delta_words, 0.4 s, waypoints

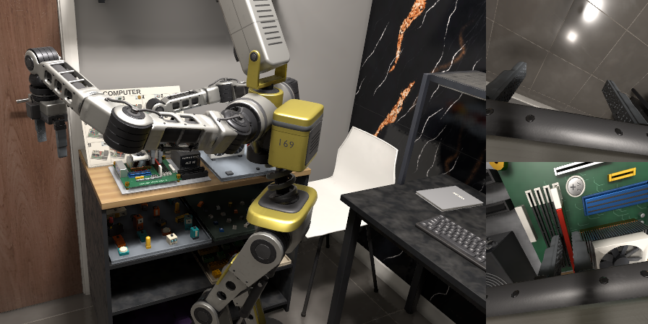R -278 738 1588, 0 100 0, -89 0 -45, 16. L -444 466 1053, 0 100 0, 69 0 -72, 110. Base. Camera 798, 3 41 91, 100 -7 0

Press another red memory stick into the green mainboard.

R up 13 tipaway 0 close 3 L down 1 B500500500
